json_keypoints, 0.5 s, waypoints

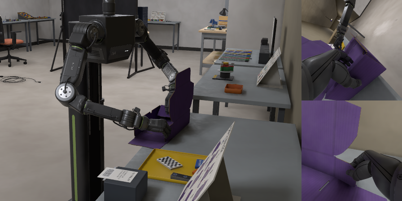R 487 -153 869, 23 67 -71, 91 11 40, 0, tips 15 35 103, 18 46 106, 4 42 104, -10 38 101, -24 40 91. L 365 116 872, 20 -20 -96, -10 97 -22, 50, tips 13 -9 105, 18 -72 105, 3 -71 105, -10 -67 102, -23 -68 92. Base. Camera 1200 -1565 1458, -48 84 -27, 87 50 2
{"right": {"points": [459.4, -233.3, 954.3, 477.7, -154.2, 865.4, 496.0, -152.0, 873.3], "thumb": [15.1, 35.2, 103.2], "index": [18.1, 45.6, 106.3], "middle": [3.8, 41.6, 104.5], "ring": [-9.8, 37.7, 101.1], "little": [-23.6, 40.1, 91.2]}, "left": {"points": [340.7, 140.0, 987.2, 361.3, 150.2, 864.3, 368.4, 82.2, 879.8], "thumb": [12.5, -8.6, 104.7], "index": [17.5, -71.7, 105.5], "middle": [3.2, -70.9, 105.1], "ring": [-10.3, -67.4, 102.0], "little": [-22.6, -68.0, 91.9]}, "base": [0.0, 0.0, 0.000]}

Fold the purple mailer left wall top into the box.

{"right": {"points": [459.8, -232.5, 952.8, 477.6, -153.3, 863.9, 495.9, -151.0, 871.8], "thumb": [12.1, 66.2, 84.2], "index": [14.5, 17.6, 90.3], "middle": [3.8, 34.5, 100.3], "ring": [-9.4, 35.8, 100.1], "little": [-23.5, 40.1, 91.2]}, "left": {"points": [332.8, 116.5, 973.0, 367.5, 145.3, 858.6, 369.1, 92.0, 858.1], "thumb": [13.1, -20.0, 103.8], "index": [17.5, -63.7, 105.4], "middle": [3.3, -65.4, 105.2], "ring": [-10.3, -63.2, 102.0], "little": [-23.1, -64.8, 91.4]}}
